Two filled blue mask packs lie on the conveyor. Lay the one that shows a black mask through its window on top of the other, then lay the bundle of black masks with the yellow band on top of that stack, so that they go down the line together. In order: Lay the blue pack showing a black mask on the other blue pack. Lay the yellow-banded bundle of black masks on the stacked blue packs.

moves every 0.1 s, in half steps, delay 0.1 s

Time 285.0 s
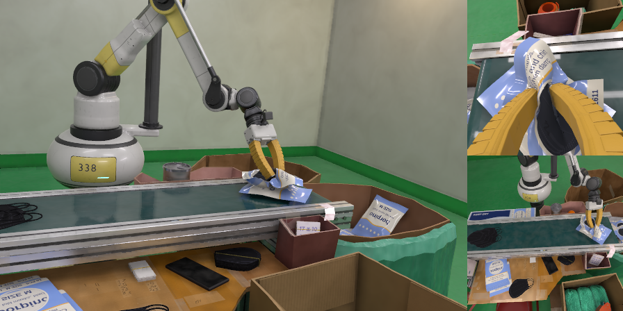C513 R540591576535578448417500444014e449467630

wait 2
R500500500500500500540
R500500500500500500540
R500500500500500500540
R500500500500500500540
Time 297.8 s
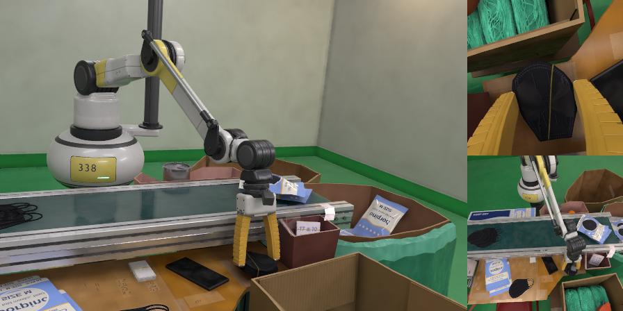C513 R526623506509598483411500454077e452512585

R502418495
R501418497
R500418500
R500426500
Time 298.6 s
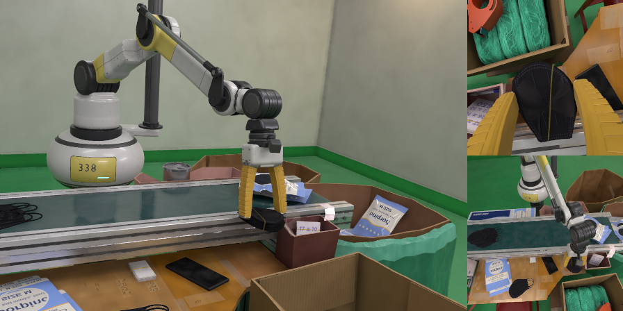C513 R527594505509598482411500454077e447495590

hold
hold
hold
R503480521500496500500
R509458544500490500500
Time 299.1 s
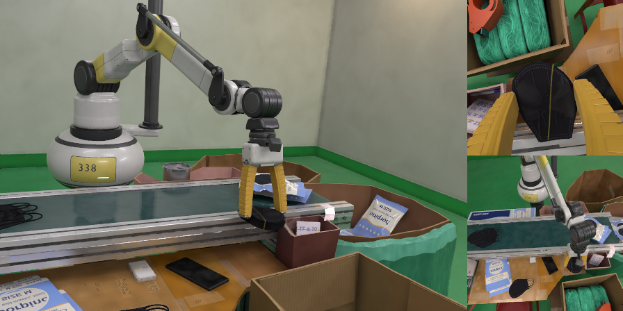C513 R527594505509598482411500454077e447495590

R514438564500488500500
R517436569500486500500
R517444580500486500500
R518458586500486500500
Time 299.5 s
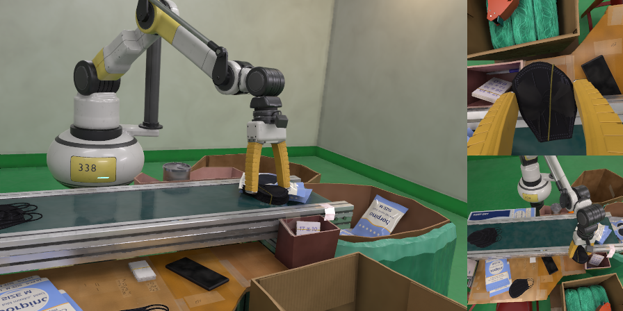C513 R530581519511598483416500445077e445483597

R520476592501486502500
R521490598503484501500
R522498600502484499500
R522500600502486499500
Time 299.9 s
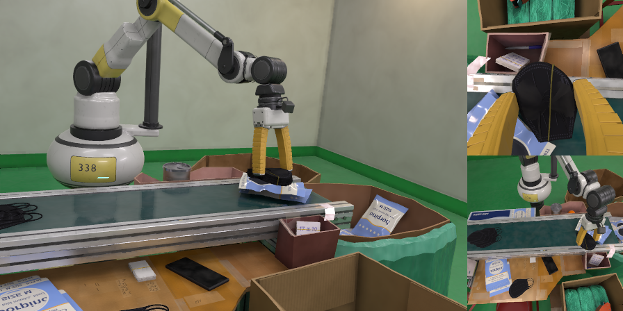C513 R535576542513598484424500435077e444472610

R522500600503486501500
R520500596503486501500
R520502596502488499500
R519508595500490500500
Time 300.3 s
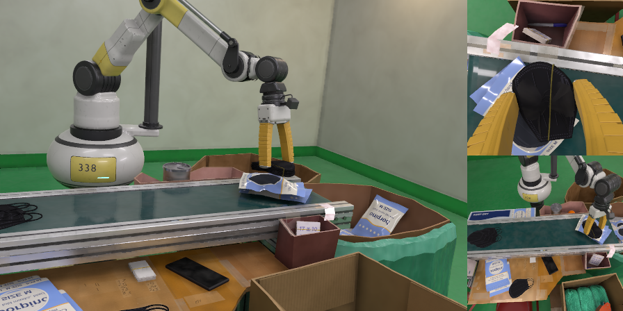C513 R539577560515598486430500429077e444468617

R516520574
R511532552503496501500
R505538526
R502540510
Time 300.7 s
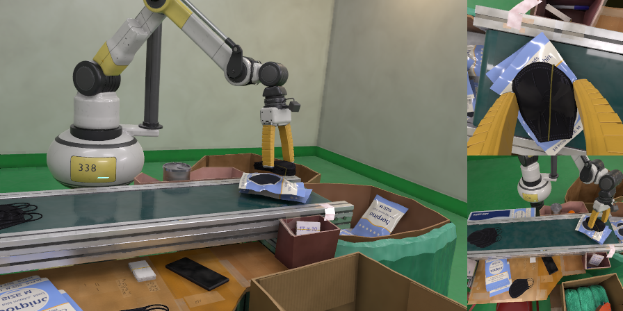C513 R542582575515598486433500426077e445467623

R501536502
R500530500
R499518498
hold
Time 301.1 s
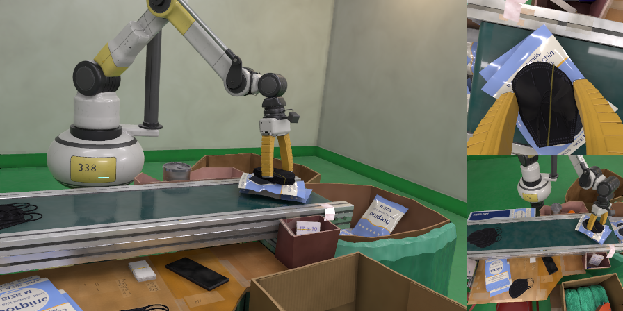C513 R542589575515598487433500426078e449470622

hold
hold
R500500500500500500534
hold
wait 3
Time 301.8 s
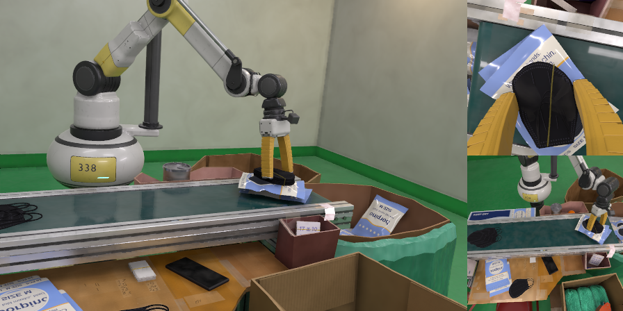C513 R542589575515598487433501426081e449470621

hold
hold
R500476500
R498444501
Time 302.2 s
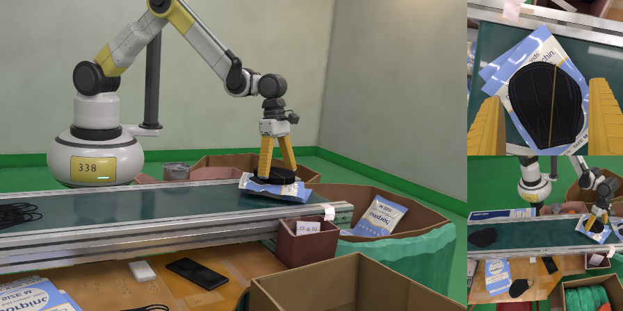C513 R542588575515598487433501426111e449470621

R497416503
R497400503
R497408503
R498422501
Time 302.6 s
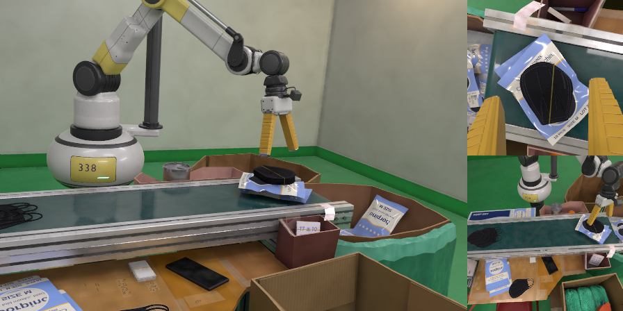C513 R542570576515598487433500426111e442464624

R500452500
R500480500
hold
hold
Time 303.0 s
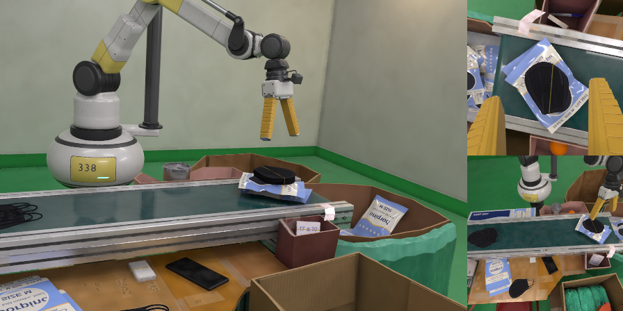C513 R541561576515598487433500426111e438460626

hold
hold
hold
hold
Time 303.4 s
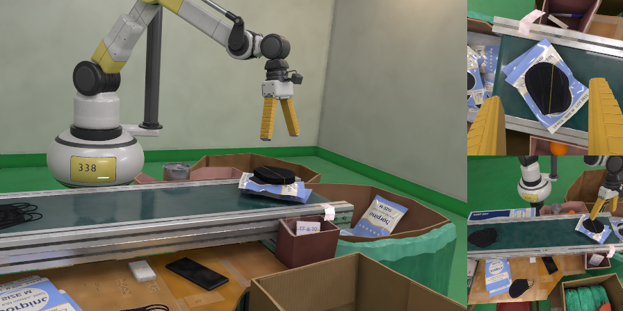C513 R542562576515598487433501426111e438460626

hold
hold
hold
hold
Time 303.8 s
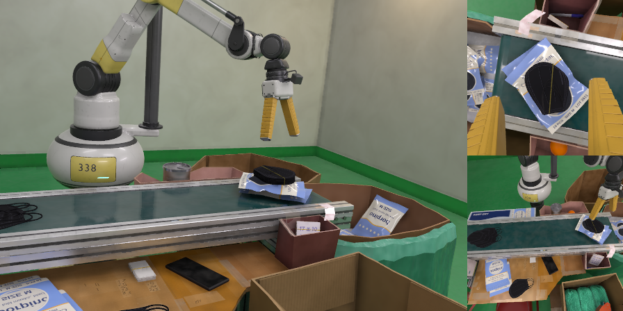C513 R542562576515598487433501426111e438460626

done
